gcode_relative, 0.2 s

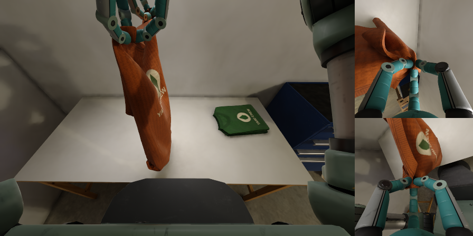R 355 79 1480, 32 35 -88, -76 -46 -46, 5, tips 0 -12 145, 8 3 142, -10 5 143. L 583 81 1481, 49 -17 -85, 79 50 36, 3, tips 0 10 144, 8 -4 143, -7 -4 143. Base. Head 0 48. Camera 106 -2 1539, 67 0 -75, 0 -100 0

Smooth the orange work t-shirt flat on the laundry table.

T1 G91 G1 X0.0 Y0.8 Z0.0 A0.0 B0.0 C0.0 S6.3
T2 G91 G1 X0.0 Y0.8 Z0.0 A0.0 B0.0 C0.0 S9.7
M100 (base) 0.0 53.5 0.1
